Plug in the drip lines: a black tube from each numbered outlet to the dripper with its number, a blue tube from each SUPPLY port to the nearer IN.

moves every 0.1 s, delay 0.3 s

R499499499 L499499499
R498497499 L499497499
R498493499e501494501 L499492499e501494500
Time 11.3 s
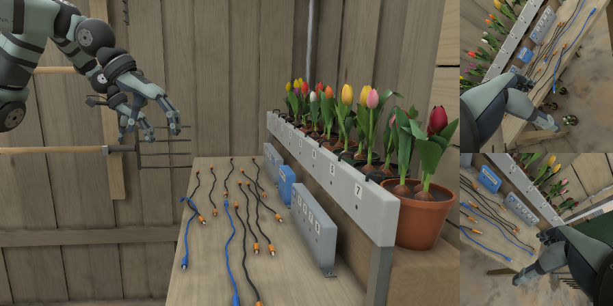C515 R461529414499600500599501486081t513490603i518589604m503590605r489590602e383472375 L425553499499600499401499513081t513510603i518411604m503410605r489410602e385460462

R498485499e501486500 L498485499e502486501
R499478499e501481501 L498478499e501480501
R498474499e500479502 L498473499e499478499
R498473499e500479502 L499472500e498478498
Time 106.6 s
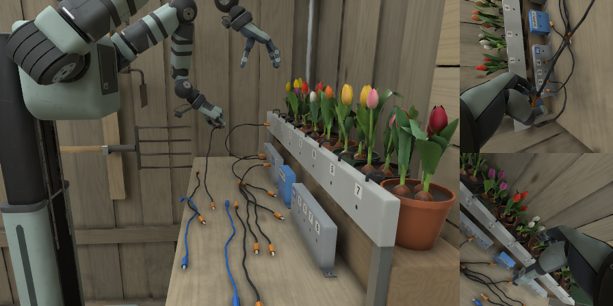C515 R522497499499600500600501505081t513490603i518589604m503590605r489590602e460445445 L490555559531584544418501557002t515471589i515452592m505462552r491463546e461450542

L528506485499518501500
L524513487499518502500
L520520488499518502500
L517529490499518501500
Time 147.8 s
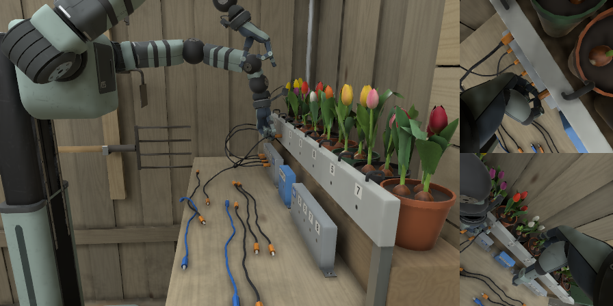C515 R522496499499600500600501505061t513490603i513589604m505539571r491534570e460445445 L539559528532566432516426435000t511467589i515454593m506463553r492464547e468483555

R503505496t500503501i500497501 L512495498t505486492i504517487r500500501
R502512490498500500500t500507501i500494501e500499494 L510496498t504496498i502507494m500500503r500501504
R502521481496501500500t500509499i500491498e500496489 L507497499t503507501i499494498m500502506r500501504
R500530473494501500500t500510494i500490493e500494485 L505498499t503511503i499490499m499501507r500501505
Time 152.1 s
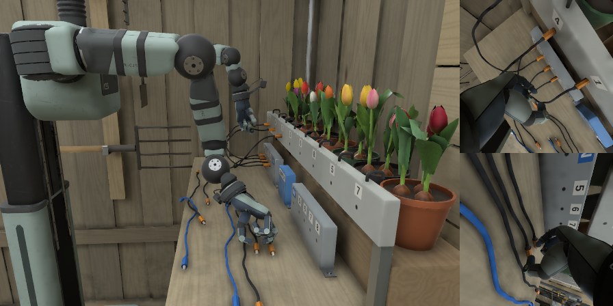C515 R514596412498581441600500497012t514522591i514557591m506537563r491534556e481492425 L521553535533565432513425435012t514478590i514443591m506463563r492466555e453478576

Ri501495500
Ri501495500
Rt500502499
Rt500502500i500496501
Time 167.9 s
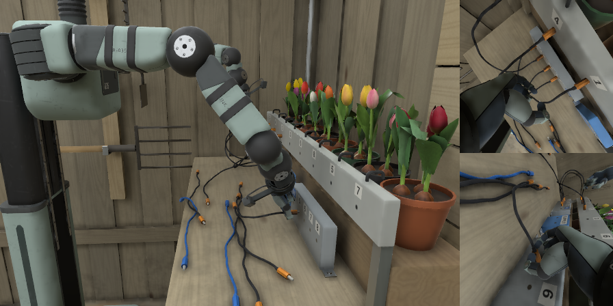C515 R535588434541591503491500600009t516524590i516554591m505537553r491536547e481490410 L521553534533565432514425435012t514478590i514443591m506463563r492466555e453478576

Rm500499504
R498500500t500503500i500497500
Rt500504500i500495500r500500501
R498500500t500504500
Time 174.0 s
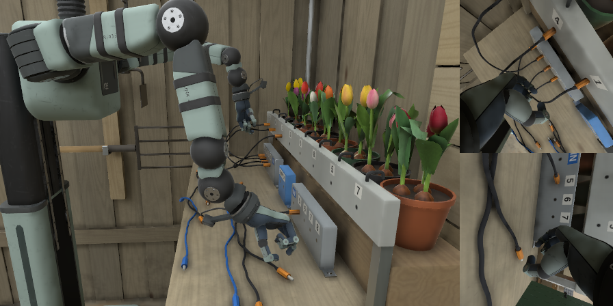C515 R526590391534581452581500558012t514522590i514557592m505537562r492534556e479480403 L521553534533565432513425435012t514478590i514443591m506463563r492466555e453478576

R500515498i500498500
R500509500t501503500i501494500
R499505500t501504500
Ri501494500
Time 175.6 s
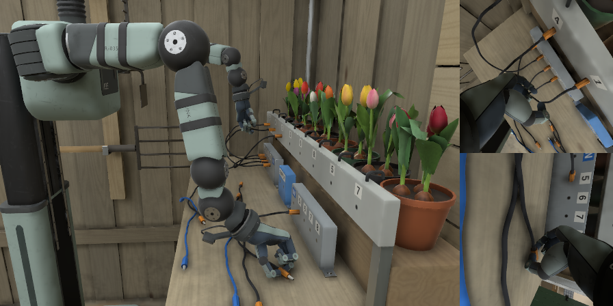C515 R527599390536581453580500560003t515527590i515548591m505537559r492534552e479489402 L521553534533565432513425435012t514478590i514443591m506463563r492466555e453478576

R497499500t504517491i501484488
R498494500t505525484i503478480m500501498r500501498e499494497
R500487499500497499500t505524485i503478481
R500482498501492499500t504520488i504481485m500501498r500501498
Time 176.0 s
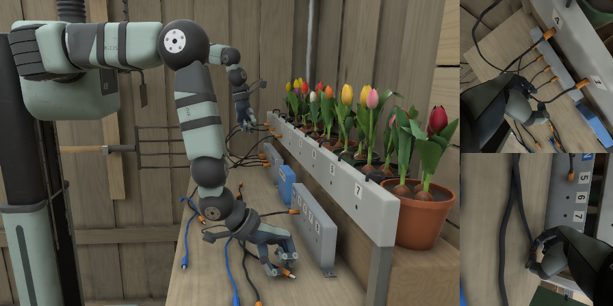C515 R527598390536581453580499560002t514527590i518547592m505537555r492534550e479489402 L521553534533565432513425435012t514478590i514443591m506463563r492466555e453478576

R498480500503487500500t504516491i503485489r500501498
R497478502503484500500t503513493i503488492
R496477506503482500500i503488492r500501499
R495478512504481500500t501512494
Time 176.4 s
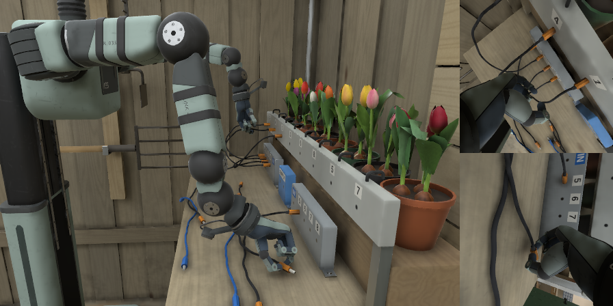C515 R527594389538581455577499564003t514527591i516547592m505538553r492535548e479485401 L521553534533565432513425435012t514478590i514443591m506463563r492466555e453478576

R494478518504481500500t501514493i503487492
R493478523504481501500t501513493i503488492
R493480525504481502500t501512494
R496482523504481501500
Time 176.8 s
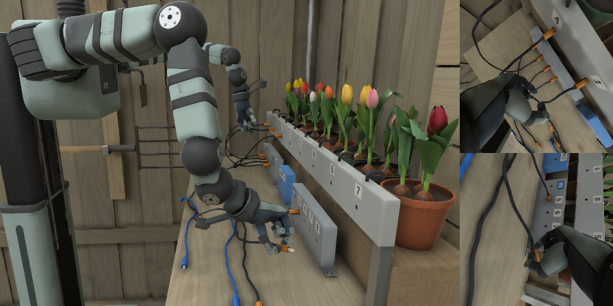C515 R526585393547583470558496581003t516527590i515547592m505538552r491536546e478482400 L521553534533565432513425435012t514478590i514443591m506463563r492466555e453478576

R500486519503481501500r500500501
R505490514503481502500
R511495509503481503500
R517500505504481502500e496523479
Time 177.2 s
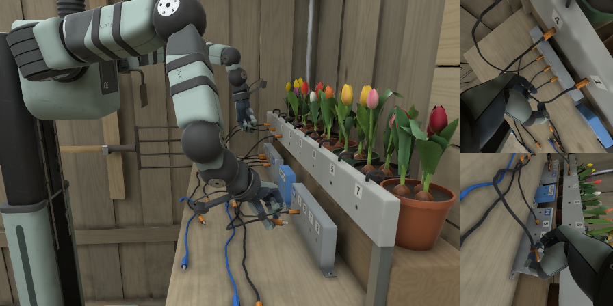C515 R524577403552585489533492594003t516527590i515547592m505538552r491536546e478478401 L521553534533565432513425435012t514478590i514443591m506463563r492466555e453478576

R518502502503484502500e494526474
R514502498502489501500t501514493e495525480
R509501499501494500500t501513494e496520488
R503500500500497500500t500512494e497510492
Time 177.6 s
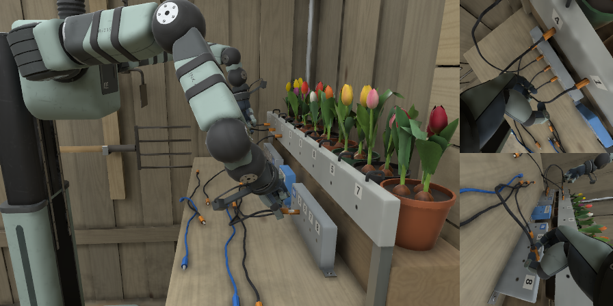C515 R529574409549587508505488599003t516527590i515547592m505538552r491536547e477483397 L521553534533565432513425435012t514478590i514443591m506463563r492466555e453478576

hold
R499498501
hold
hold
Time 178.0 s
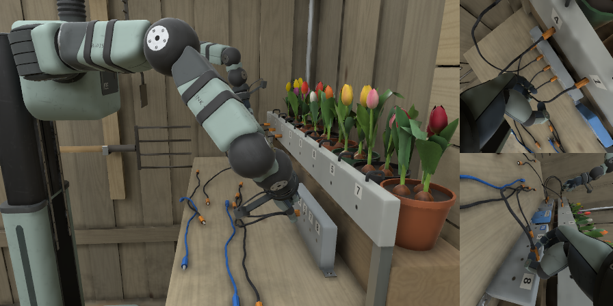C515 R533576408546587515494486599003t516527590i515547592m505538552r491536547e475490391 L521553534533566432513425435012t514478590i514443591m506463563r492466555e453478576

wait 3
R498499501
hold
R498499501
hold
hold
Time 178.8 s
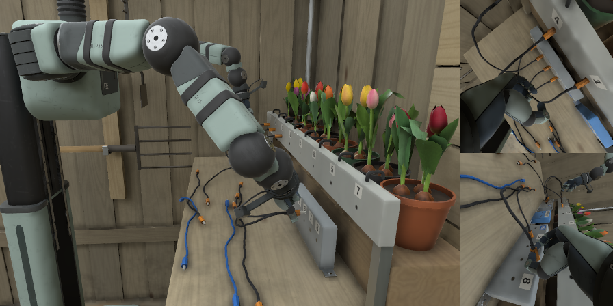C515 R533575409546587515494486599003t515527590i515547592m505538552r491536547e475490391 L521553534533565432513425435012t514478590i514443591m506463563r492466555e453478576

R499508503500498502500
R501518506500497503500
R502524507500496503500
R503524508500496503500
R503519508500496503500
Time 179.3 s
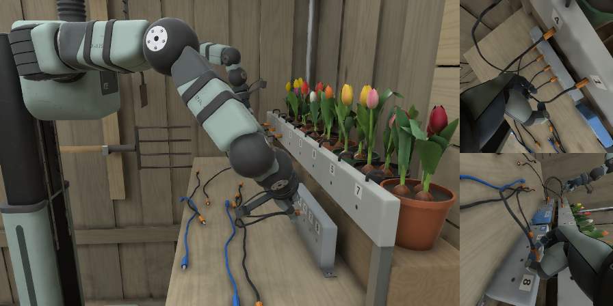C515 R533577409545588515493486599003t515527590i515547592m505538552r491536547e475491391 L521553534533565432513425435012t514478590i514443591m506463563r492466555e453478576

R505511504
R506503501
R506499500t501515492i503486490
R506497501t501512494i503488492
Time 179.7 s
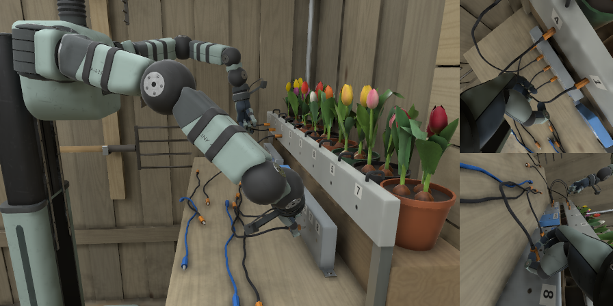C515 R535587413540590518488486598003t515527590i515547592m505538552r491536547e473508390 L521553534533566432514425435012t514478590i514443591m506463563r492466555e453478576

R505498501
R507497501t501513494i503487492
R508497501t500516492i503485489
Rt501518490i504483487
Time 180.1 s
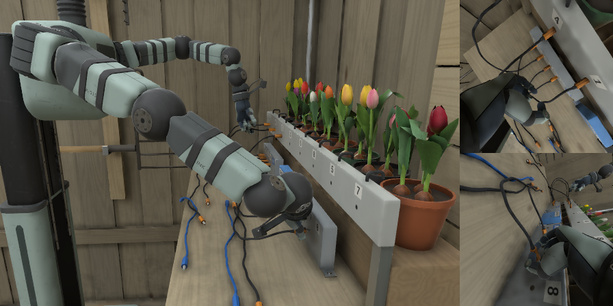C515 R538588413539590518488486598002t516527590i515547592m505538552r491536547e469518389 L521553534533565432513425435012t514478590i514443591m506463563r492466555e453478576

R504497501t501521488i505481485
Rt502523486i505479482
Rt502525484i506477480
hold
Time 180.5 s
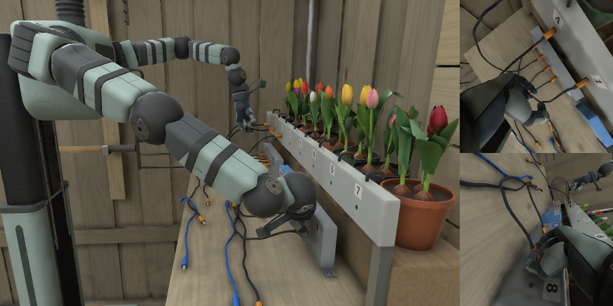C515 R539588413539590518488486598002t516528589i516547591m505538552r491536547e469519390 L520553534533565432513425435012t514478590i514443591m506463563r492466555e454478576

R502497501
R500498500
R499499500t500513493i503486491
R498499500t500499500i500499500
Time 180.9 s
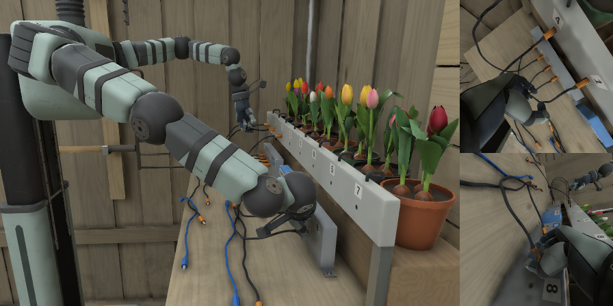C515 R539588413539590518488486598002t517528590i516547591m505538552r491536547e469519390 L521553534533565432513425435012t514478590i514443591m506463563r492466555e454478576

Ri501500500
Ri500501500
R497499501t500499500
R493498500t500499500i499500499
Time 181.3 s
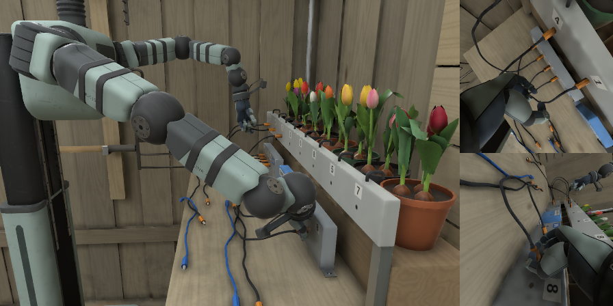C515 R539588413540590518488486598002t516528590i515548592m505538552r491536547e469519390 L521553534533565432514425435012t514478590i514443591m506463563r492466555e454478576

R489497501t500495500i499504499m500500501
R487497501t499494500i499507499m500499504r500499504
R489497500t498497501m500498506r500498505
R493497500t499501500i500502500m500498506r500498506
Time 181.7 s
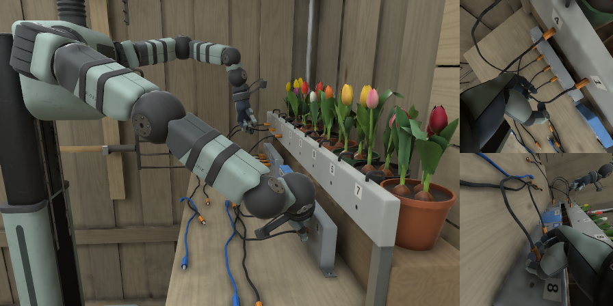C515 R539588412540590518488486598005t516526590i515550592m505538552r491536547e469518389 L521553534533565432514425435012t514478590i514443591m506463563r492466555e453478576

Rt499502500m500500505r500499504
Rm500501504r500500503
Rr500500502
Rm500500502
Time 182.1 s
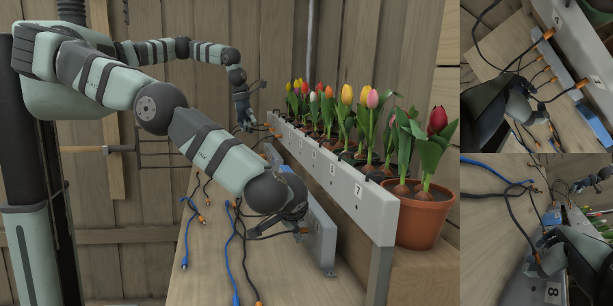C515 R535588412540590518488486598012t515522590i514556591m505536558r492534552e470515389 L521553534533565432513425435012t514478590i514443591m506463563r492466555e453478576

hold
R496498501
hold
hold
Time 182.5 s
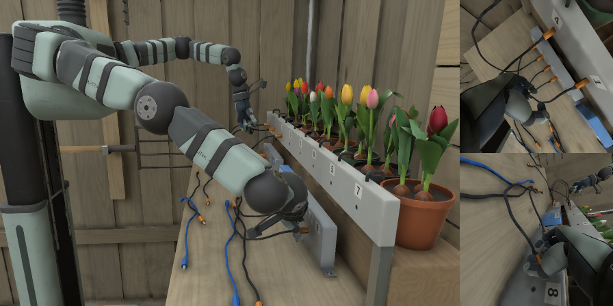C515 R535588412540590518488486598010t515523590i515555591m505537562r492534555e470514389 L521553534533565432513425435012t514478590i514443591m506463563r492466555e453478576

hold
Rt500503500i500497500
R497499501t500505500i500495500
Re501496500
R496499501i501495500
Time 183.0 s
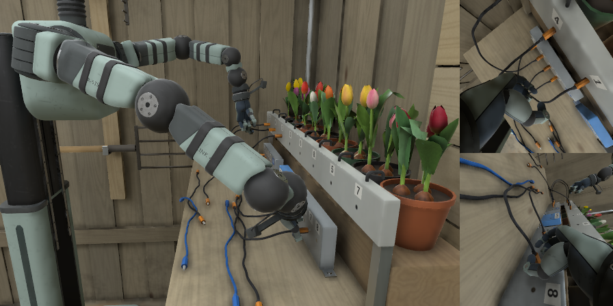C515 R535588412540590518488486598009t515524590i515555591m505536562r492534555e471514389 L521553534533565432513425435012t514478590i514443591m506463563r492466555e453478576

R497498501i501495500
R498499501t500501500i501495500
R499499501t500502500i500495500e499499500
Rt500503500i500495500
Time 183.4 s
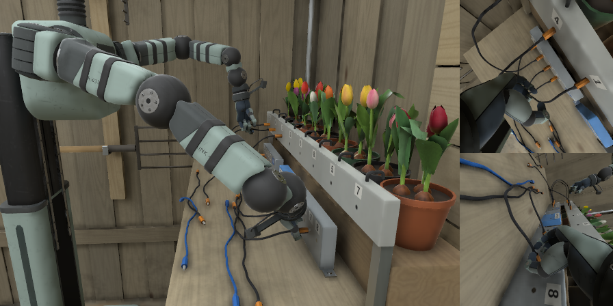C515 R535588412540590518488486598002t515528590i515549592m505536562r492534555e471512389 L521553534533565432513425435012t514478590i514443591m506463563r492466555e453478576

R500497501t500499500i500499500
R502497501t501508497i502493496m500500499r500500499
R504497501t501515492i503487491m500500497r500500497
R505497502t501520488i503482486
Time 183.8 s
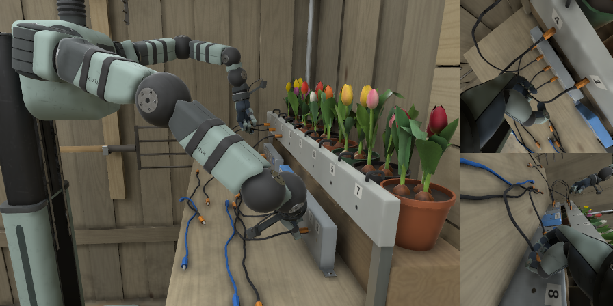C515 R535588412540590518488486598000t515529591i516545592m505536562r492534555e471511389 L521553534533565432513425435012t514478590i514443591m506463563r492466555e453478576

R507496502t501519488m500500497r500500498
R510495502t501519488m500500497r500500498
R513494502r500500498
R514494501m500500497r500500498
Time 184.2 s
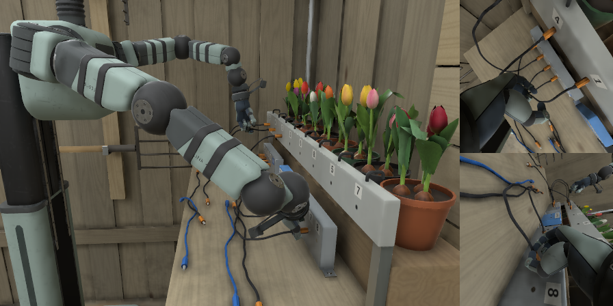C515 R536588412539590518488486598000t516530591i516545592m506536560r492534553e470514389 L520553534533565432513425435012t514478590i514443591m506463563r492466555e454478576

R515494500r500500498
R515494501
Ri503483488m500500498r500501498
hold
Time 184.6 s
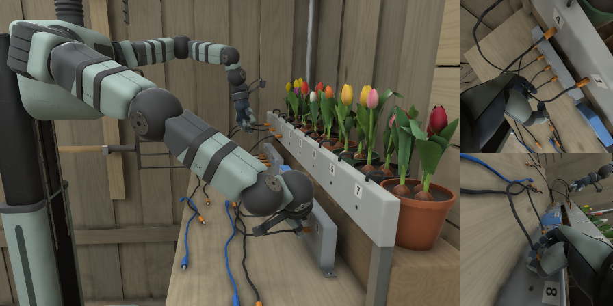C515 R537588413538591518487486598000t517530590i517544591m506537556r492534550e469518389 L520553534533565432513425435012t514478590i514443591m506463563r492466555e454478576

hold
R512494501t500516491i502485490
R510495501t499507496i501495496m500500503r500499503
R507496501t498496500i499507500m500501506r500498505
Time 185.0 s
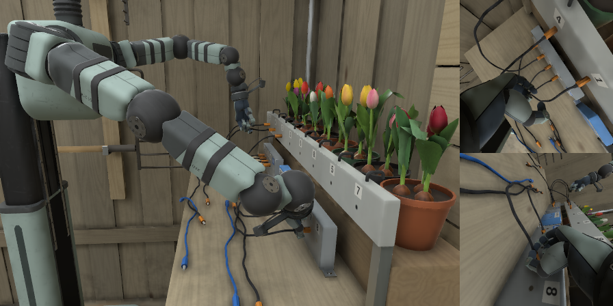C515 R537588413537591518487486598000t517530590i517545591m506537554r492535548e469519390 L520552534533565432513425435012t514478590i514443591m506463563r492466555e454478576

R504497501t497491501i498512501m500501507r500499507
R501497502t496490503i497513502m500500505
R498496503t497492502i497513504
R492496503t499498500i497507502
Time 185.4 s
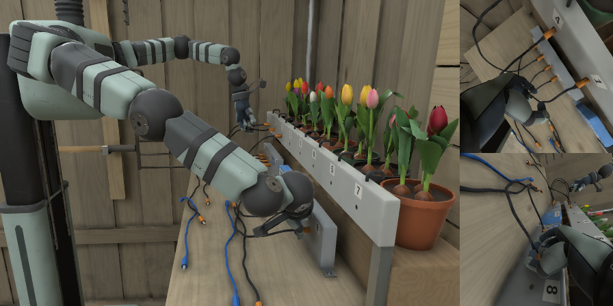C515 R538588412539591518488486598000t517530588i517547589m506537558r492533552e469518389 L521553534533565432513425435012t514478590i514443591m506463563r492466555e454478576

R488493501i499500500m500500501
R484488498i500497500
R482485497
R481486497500505500500e511454508
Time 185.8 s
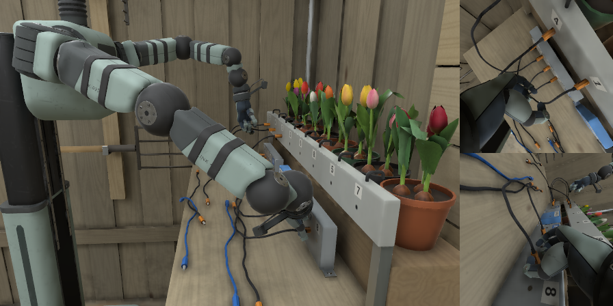C515 R538587413540590518488486598015t514521591i514560592m506537562r492534556e470515389 L521553535533566432514425435012t514478590i514443591m506463563r492466555e454478576

R481491499499511499500e509453511
R477493500498516499500
R474494499498518499500
R474494496498518499500
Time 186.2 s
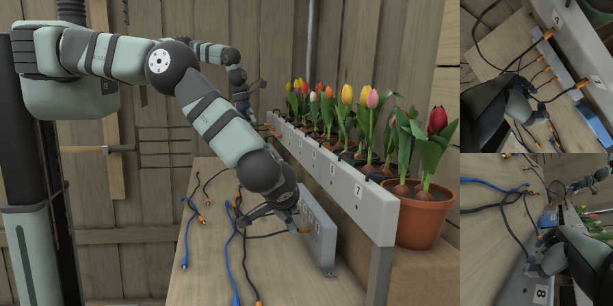C515 R531582411542590516493486599013t514521590i514557592m506537562r492534556e475498392 L521553534533565432514425435012t514478590i514443591m506463563r492466555e453478576

R477495494498518499500
R483495490498518499500
R489496487498518499500
R493497483498519499500
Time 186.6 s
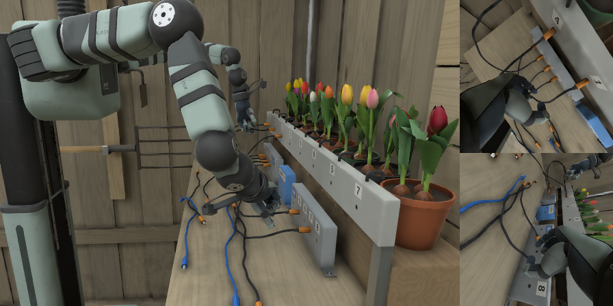C515 R522579410546589501519489598013t514521590i514557592m506537562r492534556e477481397 L521553534533565432513425435012t514478590i514443591m506463563r492466555e453478576

R495497481498519499500
R496498482498518499500
R497500484498518499500
R497503483498518499500
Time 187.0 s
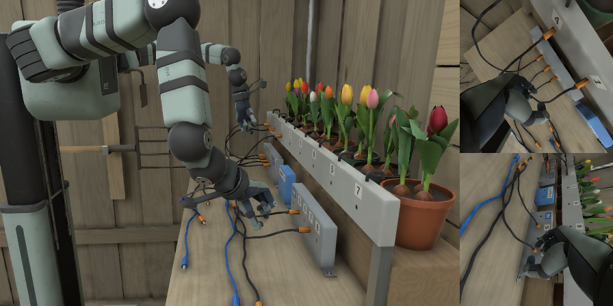C515 R518578403546588485545491589013t514521590i514557592m506537562r492534556e476474397 L521553534533565432513425435012t514478590i514443591m506463563r492466555e453478576

R497504481497518499500
R496506476497519500500
R495507472497519500500
R495508471498518500500
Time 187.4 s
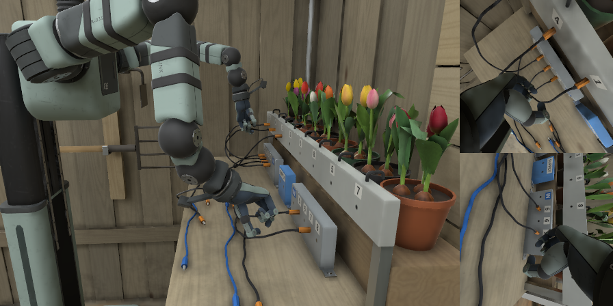C515 R517578395541586471567493574013t514521590i514557592m506537562r492534556e475472396 L521553534533565432513425435012t514478590i514443591m506463563r492466555e453478576

R496508473498518500500
R497508476497519500500
R497508479497519501500
R498509482497518501500
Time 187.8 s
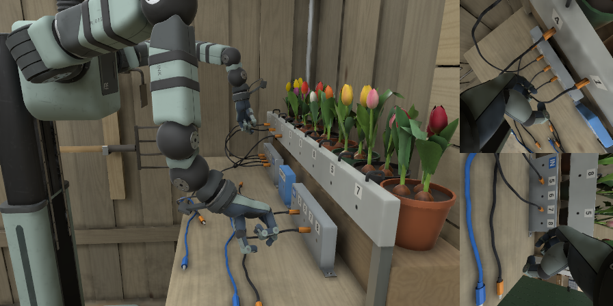C515 R515582383531585457584496553013t514521590i514557592m506537562r492534556e475472395 L521553534533565432513425435012t514478590i514443591m506463563r492466555e453478576

R498509484497518501500
R498510485497518501500
R498510485498517501500
R498508487498513501500e500514493
